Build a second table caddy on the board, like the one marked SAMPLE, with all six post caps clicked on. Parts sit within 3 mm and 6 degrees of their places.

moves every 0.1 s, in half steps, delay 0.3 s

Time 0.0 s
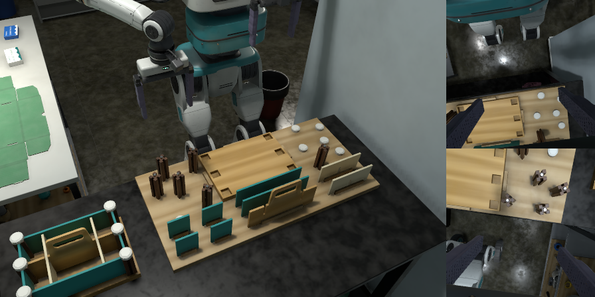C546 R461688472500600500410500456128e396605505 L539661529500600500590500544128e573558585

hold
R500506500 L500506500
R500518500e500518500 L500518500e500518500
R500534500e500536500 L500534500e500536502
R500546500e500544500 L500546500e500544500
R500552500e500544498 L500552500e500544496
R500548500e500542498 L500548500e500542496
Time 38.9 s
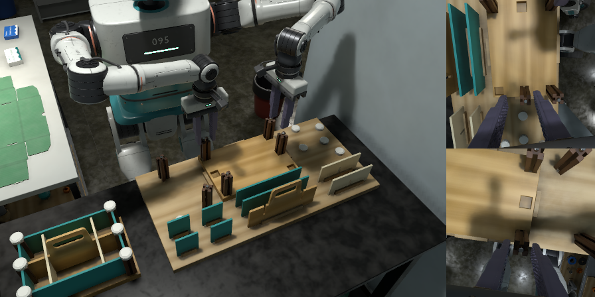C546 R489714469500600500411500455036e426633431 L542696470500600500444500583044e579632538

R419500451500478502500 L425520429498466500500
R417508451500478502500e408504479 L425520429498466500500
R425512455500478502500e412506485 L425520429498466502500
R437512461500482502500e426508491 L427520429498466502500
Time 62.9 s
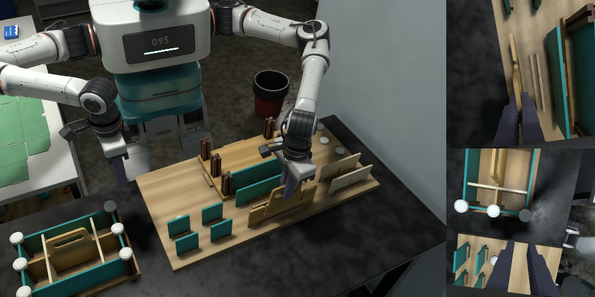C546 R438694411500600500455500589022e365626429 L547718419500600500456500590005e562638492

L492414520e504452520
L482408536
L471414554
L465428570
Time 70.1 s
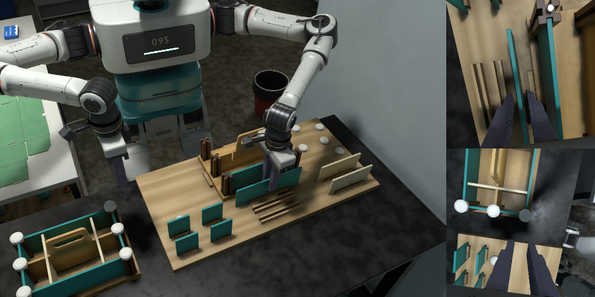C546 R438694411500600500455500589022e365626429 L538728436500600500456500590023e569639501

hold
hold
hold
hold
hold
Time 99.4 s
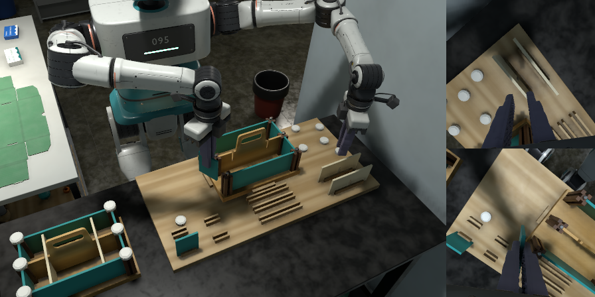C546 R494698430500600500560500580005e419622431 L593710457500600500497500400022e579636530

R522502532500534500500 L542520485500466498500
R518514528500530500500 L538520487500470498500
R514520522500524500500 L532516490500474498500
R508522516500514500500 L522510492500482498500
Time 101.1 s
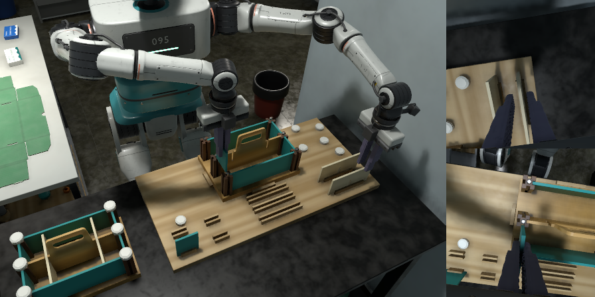C546 R502703443500600500589500545005e428621436 L610719451500600500544500410022e577641517

R500510500
R500506500
hold
hold
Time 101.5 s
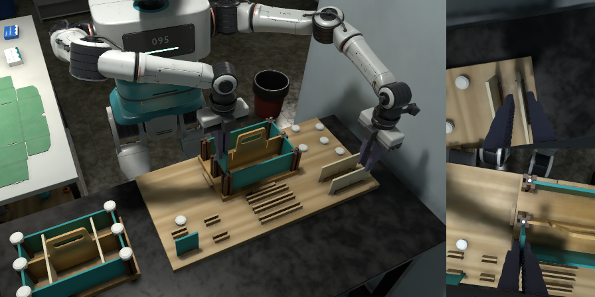C546 R502705443500600500589500545005e428622436 L610719451500600500544500410022e577641517

hold
R500508500 L500504500
R500518500e506500504 L500512500
R500532500e508508502 L500522500
R500544500 L500528500
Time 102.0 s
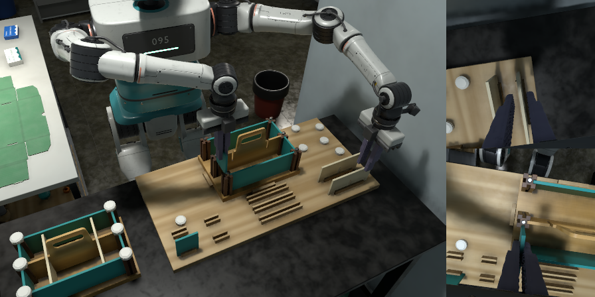C546 R502705443500600500589500545005e429623436 L610719451500600500544500410022e577641517

R500552500 L500530500
R500550500 L500528500
R500542500 L500522500
R500534500 L500518500e498500496
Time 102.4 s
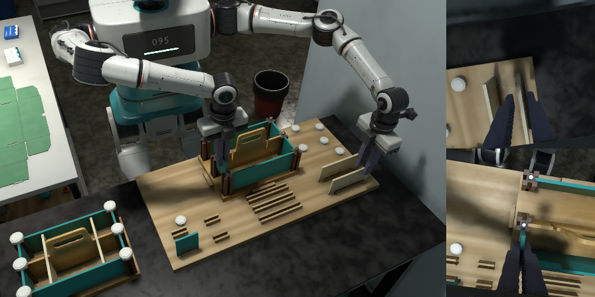C546 R502714443500600500589500545005e430625436 L610724451500600500544500410022e577643517

R500524500 L500512500
R500512500 L500506498
R500506500 L500504500500498500500
hold
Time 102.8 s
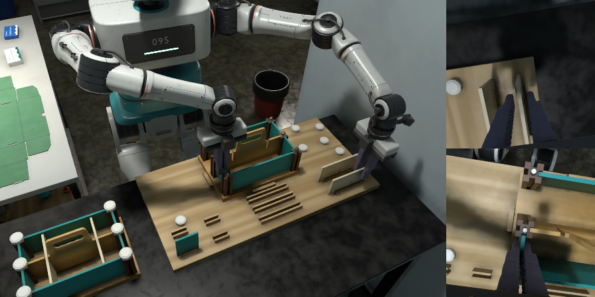C546 R502722443500600500589500545005e431630435 L610729451500600500544500410022e577644516

hold
R500498500500500500517 L500498502500500500478
hold
L500500500
hold
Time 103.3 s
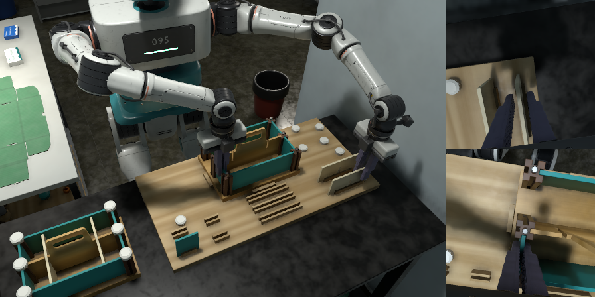C546 R502724443500600500589500545005e431631435 L610730451500600500545500411022e577644515

hold
hold
R500498500 L500498500
R500488500 L500486500
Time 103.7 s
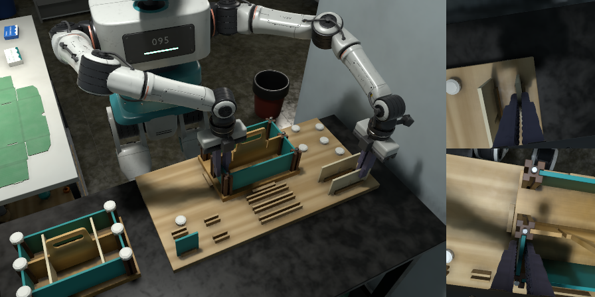C546 R502723443500600500589500545022e431631435 L610730451500600500545500411005e577644515

R500470498 L498468500500502500500
R496448490500492500500 L484442500500508500500
R492432480500484502500 L468422500500514500500
R488438468500476502500 L448416499500524500500
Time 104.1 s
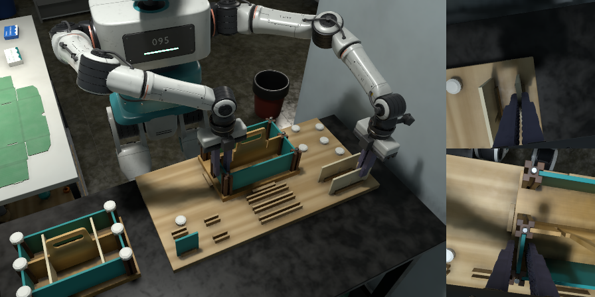C546 R502721443500600500589500545022e431630435 L610728451500600500545500411005e577644516

R487454460500468500500 L432422499500532500500
R483470456500466500500 L426432497500536502500
R483482456500464500500 L422440497502536502500
R485492454500464500500 L420448499502536502500
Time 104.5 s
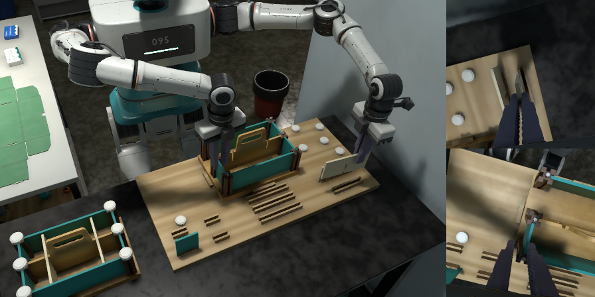C546 R500708438500600500582500557022e428625434 L601711451501600500531499405005e577637521

R485496454500464500500 L420454499500538502500
R483500456500464500500 L422458499500538502500e494476502
R485502456500466500500 L422460499502536502500
R483506454500466500500 L420464499502536502500
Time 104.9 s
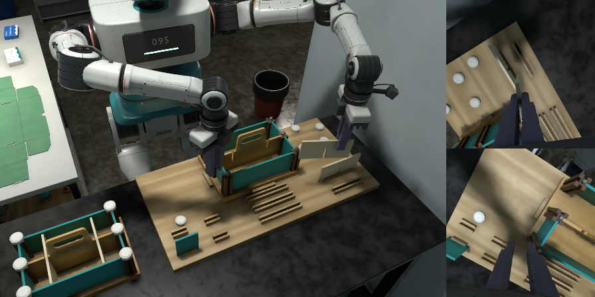C546 R496705428500600500563500577022e423625432 L584698450501600500504500400005e577631525

R483508454500464500500 L420468497500536502500
R485508456498464500500 L422470497500538500500
R485510456498464500500 L422472497500538500500
R485512454500464500500 L422476499500536502500
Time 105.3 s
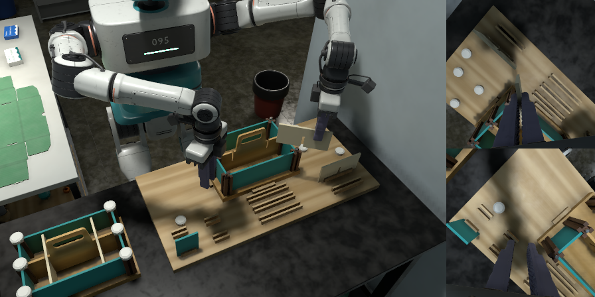C546 R492706418500600501540499592022e419629429 L567690450500600500476500403005e576627525

R485514454500464500500 L422480499502536502500
R485516456498464500500 L422484499502536502500e484478476
R483516456498464500500 L422488499500536502500
R483516456500464500500 L422492499500536502500
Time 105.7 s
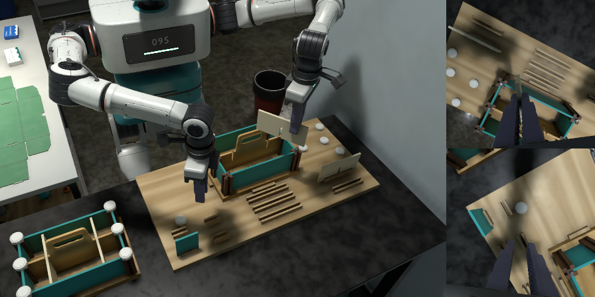C546 R489708408500600501513499599022e417632427 L550684450501600500449500414005e574623522

R485516454500464500500 L422498497500538500500
R485520454500464500500 L422510497500538500500
R485520456498466500500 L424522497500536502500
R487518462498470500500 L434546499500530502500
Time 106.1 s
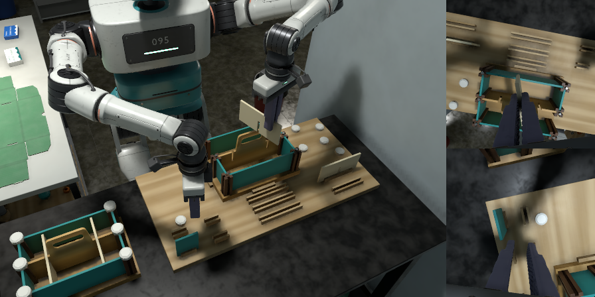C546 R485711398500600500486500599022e416636426 L532682450500600500427500431005e570619516

R488516468498474500500 L448566499500524502500e488512468
R492512478500482500500 L472574500500514502500
R496506486500490500500 L490568500
R500504494 L498550500
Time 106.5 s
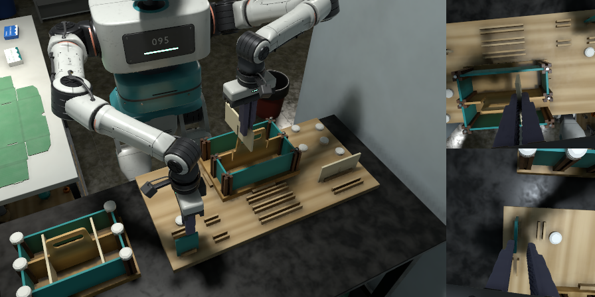C546 R482716389500600500462500592022e416641425 L517689450501600500412501452005e566619507

R500504498498498502500 L502530500
L502514500
R500502500500500500500 L500506500
L500502500
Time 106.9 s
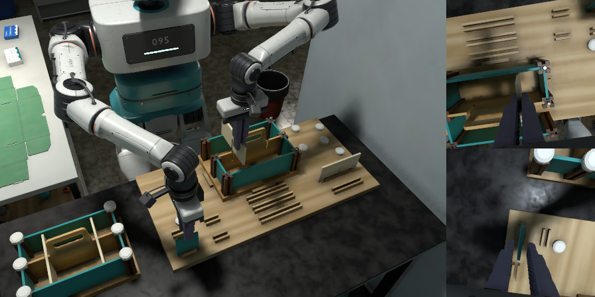C546 R481717386500600500455500590022e417643425 L514702450500600500410500456005e566624503

hold
L500500500
hold
hold
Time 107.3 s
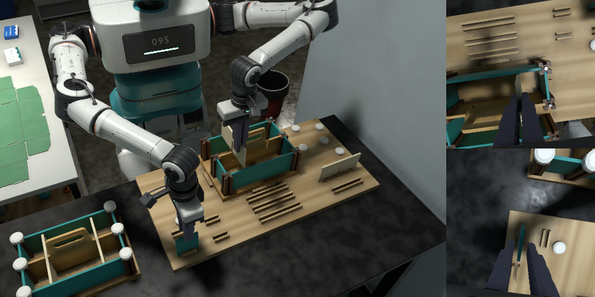C546 R481718386500600500455500589022e417643426 L515704450500600500410500455005e566625503

L500502500
L500504500
L500508500
L500510500
L500510500
L500510500
hold
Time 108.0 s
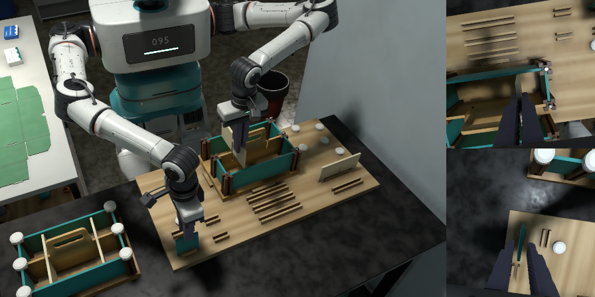C546 R481718386500600500455500589022e417643426 L515705450500600500410500455005e566625503

hold
hold
R500504500 L500506500
R500512500 L500516500
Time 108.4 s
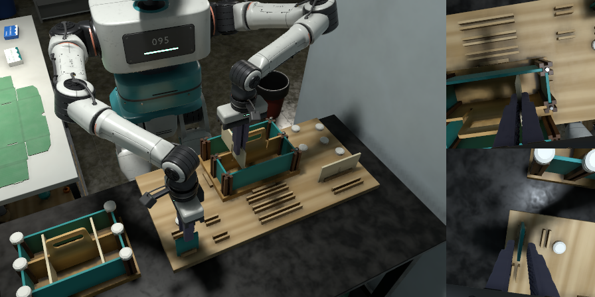C546 R481718386500600500455500589022e417643426 L514707450500600500410500456005e566626502

R500524500 L500532500
R500532500 L500546500
R498532500 L500552500
R500528500 L500550500
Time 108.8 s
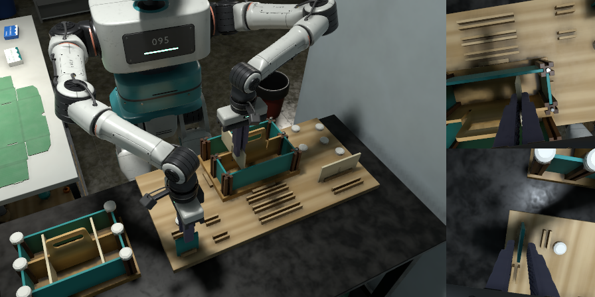C546 R481719386500600500455500589022e417643426 L515709449500600500410500456005e566627502

R500524500 L500542500
R500518500 L500532500
R500512500 L502522500
R500508500 L500514500
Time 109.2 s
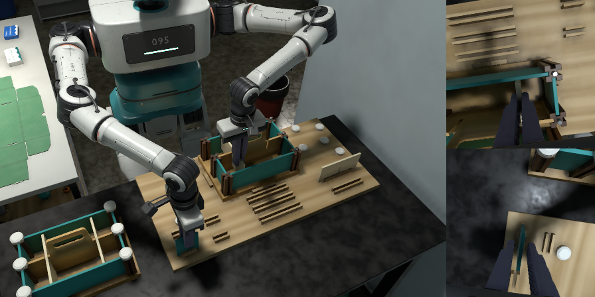C546 R481726386500600500455500589022e418647425 L514720450500600500410500456005e567632500

hold
hold
hold
R500500500500500500478 L500500500500500500517
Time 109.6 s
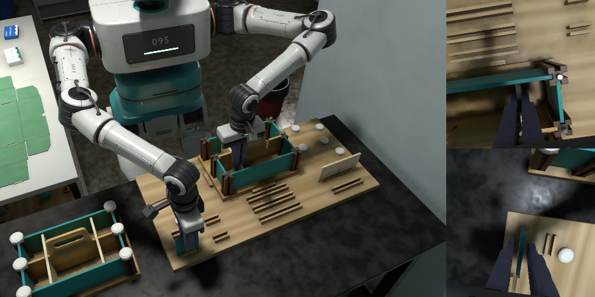C546 R481729386500600500455500589022e418649426 L515725450500600500410500455005e567634499

hold
hold
hold
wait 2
R500492500 L500492500
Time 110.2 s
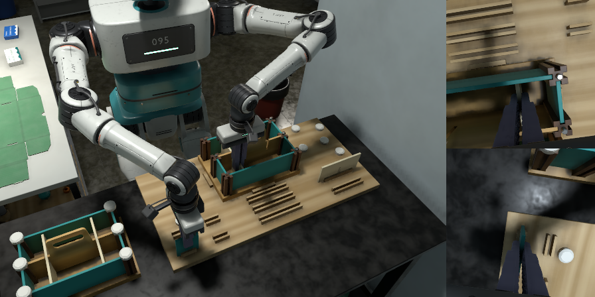C546 R481729386500600500455500589005e418649426 L515725449500600500410500455005e567634499

R500478500 L500480500e496482502
R502464510500496500500 L508460502500496500500e500472512
R504454524500486500500 L522442504500490500500e510472528
R505450540500476500500 L540440507500480500500e517480540
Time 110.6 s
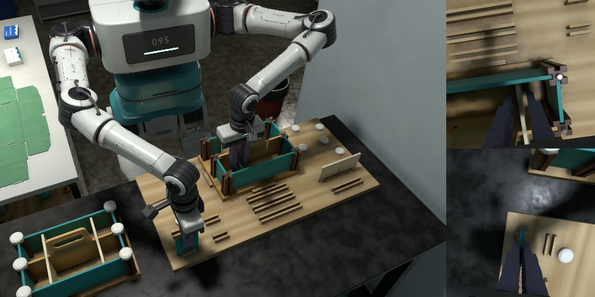C546 R481728386500600500455500589005e418648425 L515724449500600500410500455022e567634499

R507452552502468500500 L558454511500470500500
R509460558502464500500 L568470511500466500500
R509466560502464502500 L572480511502464500500
R509468560500464502500e494470504 L572488511502464500500
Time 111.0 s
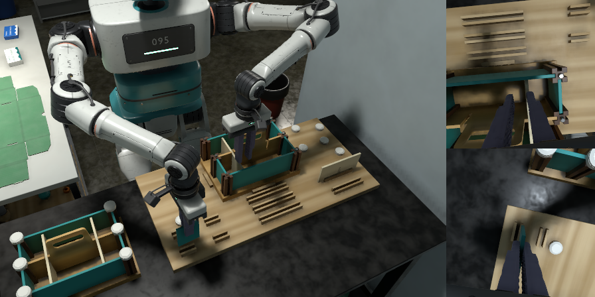C546 R482719391500600499446501584005e415642425 L519713450500600500414500448022e569629505

R509470560500464500500 L572492511500464498500
R509472560502464500500 L570496511500464498500
R509474558502464500500 L570498513500464498500
R509476558502464500500 L572502513500464500500
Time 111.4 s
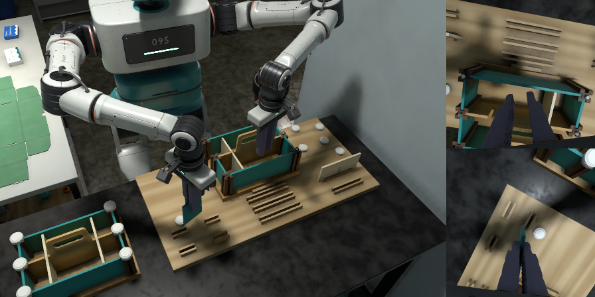C546 R484711404500600499425500566005e412636425 L535708452499600500432500427022e574629516

R509476560502464500500 L570504511500466500500e510506534
R509478560500464502500 L570504511502466498500e506502524
R509480560500464502500 L570504511502464498500
R509482560502464500500 L572508511500464500500
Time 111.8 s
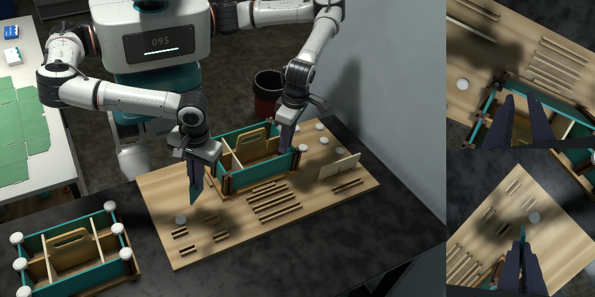C546 R486705417500600500410501543005e411632426 L551707455500600499454499411022e577632525

R509482558502464500500 L572510511500464500500
R509484558500464500500 L570510511500464498500
R509488560500464500500 L570510511500464498500
R509490560502464500500 L572512513500464498500
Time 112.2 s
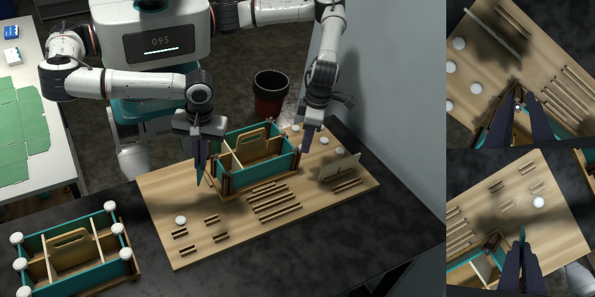C546 R488700430500600500401500517005e413629427 L566709457499600500480500402022e579634531

R509490560502464500500 L572514513500464500500
R509494560500464500500 L570516511500466500500
R509500558500466500500 L570518509500466498500e500502500
R509508552502468500500 L566520511500468498500e500502496
